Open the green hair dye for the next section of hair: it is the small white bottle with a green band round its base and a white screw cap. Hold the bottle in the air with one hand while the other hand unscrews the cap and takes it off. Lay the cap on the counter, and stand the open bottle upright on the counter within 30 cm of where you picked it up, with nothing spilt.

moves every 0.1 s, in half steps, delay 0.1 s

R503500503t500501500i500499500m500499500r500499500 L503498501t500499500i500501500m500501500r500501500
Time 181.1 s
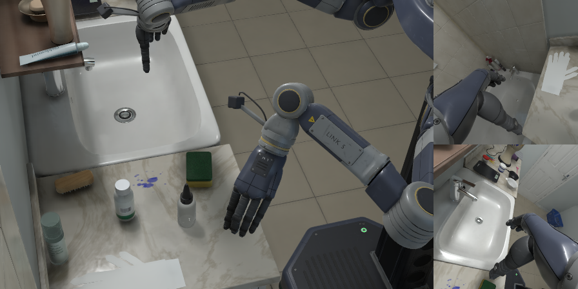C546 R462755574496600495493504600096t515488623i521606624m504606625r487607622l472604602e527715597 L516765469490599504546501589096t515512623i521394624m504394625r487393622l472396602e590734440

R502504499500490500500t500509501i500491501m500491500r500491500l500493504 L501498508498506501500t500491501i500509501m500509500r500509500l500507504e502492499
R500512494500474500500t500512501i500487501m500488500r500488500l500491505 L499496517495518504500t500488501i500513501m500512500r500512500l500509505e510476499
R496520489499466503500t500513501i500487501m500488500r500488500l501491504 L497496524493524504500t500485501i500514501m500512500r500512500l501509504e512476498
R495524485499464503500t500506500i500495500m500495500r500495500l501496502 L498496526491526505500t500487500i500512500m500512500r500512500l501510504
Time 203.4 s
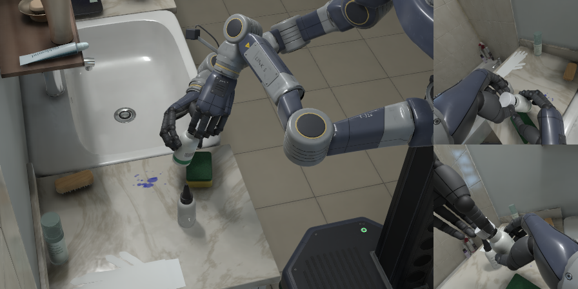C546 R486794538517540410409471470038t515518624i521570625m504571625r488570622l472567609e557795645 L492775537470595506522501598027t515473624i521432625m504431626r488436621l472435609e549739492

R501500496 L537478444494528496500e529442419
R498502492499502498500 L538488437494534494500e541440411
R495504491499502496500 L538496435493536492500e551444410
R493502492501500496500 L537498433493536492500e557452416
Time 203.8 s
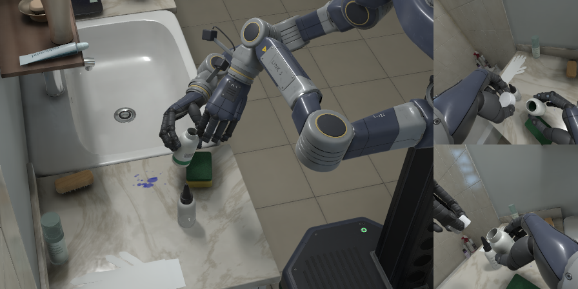C546 R485794537517539410409471471038t515518624i521570625m504571625r488570622l472567609e556795644 L500772525475596508543504590027t515473624i521432625m504431626r488436621l472435609e558726473

R491504490500500494500 L538500435494534494500e561476415
R488506489498502494500 L536502436494534494500e564494418
R487508487498502494500 L536504436494536494500e567510422
R486508488499502492500 L534510436494536494500e570522425
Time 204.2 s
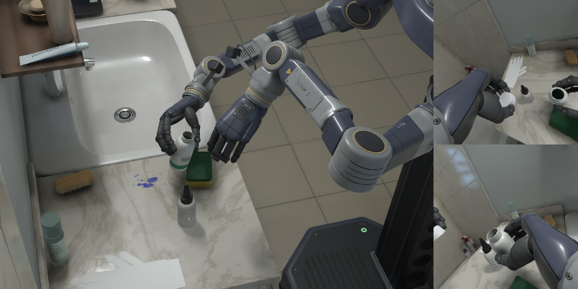C546 R483796535518538409407475472038t515518624i521570625m504571625r488570622l472567609e553795642 L508772511482598508566506575027t515473624i521432625m504431626r488436621l472435609e572724455

R485508486499504490500 L532524441494534494500e569530434
R482508485499504490500 L530538448494534494500e569530442
R480510483499502490500 L522552464494534494500
R479510481499502490500 L515562476494536494500
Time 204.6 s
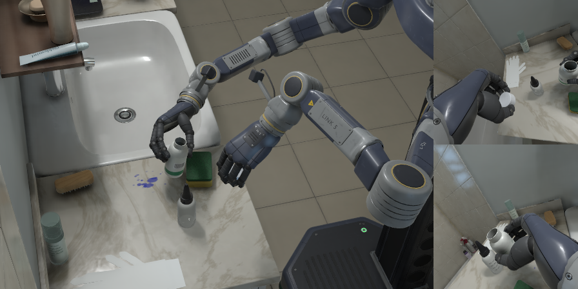C546 R479798531519536409405482473038t515518624i521570625m504571625r488570622l472567609e549793638 L514779499489599507583506555027t515473624i521432625m504431626r488436621l472435609e586730442

R480512483499504490500 L508570487494536494500
R481510485497504490500 L503572495494534494500e520532485
R483508487497502490500 L502572499494534494500m501510496e512526492
R486508488499502492500 L501570502494534496500
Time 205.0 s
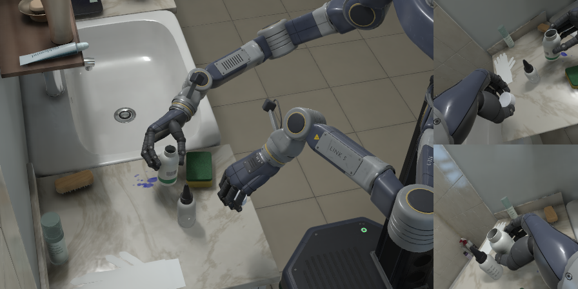C546 R474801528520533408404489475038t515518624i521570625m504571625r488570622l472567609e546792634 L516795496496600505595503530027t515473624i521432625m504431626r488436621l472435609e591737439

R486506488500502494500 L501570502494536496500
R488506489498502494500 L503572501494534496500
R491506490498502494500t503536489i499480495m500488497r500496499l500498500 L503574501495522497500e498530501
R493504492500502494500 L503574501497510499500
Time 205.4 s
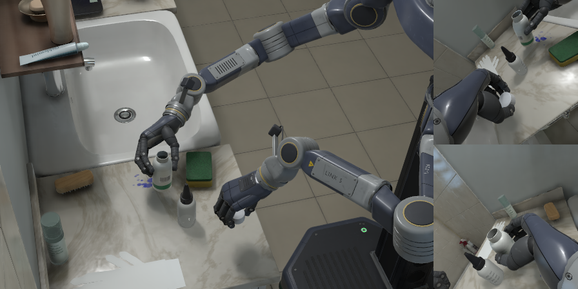C546 R471802525521531407403494476038t515518624i521570625m504571625r488570622l472567609e544792630 L516811496500600501600500506027t515474624i521432625m504431625r488436621l472435609e593745438

R492502496501502496500 L501562502
R494502496499502496500 L503550503
R497502497 L503534501
L503522501
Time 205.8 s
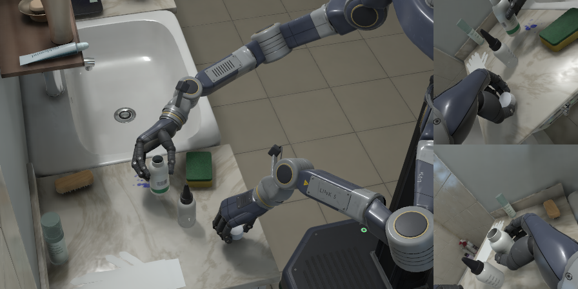C546 R469804523521530407403498478038t516518624i521571626m503571626r487570621l472565609e542791629 L516824496501600500600499503027t515474624i521432625m504431625r488436621l472435609e592753439

L503512501
hold
hold
hold
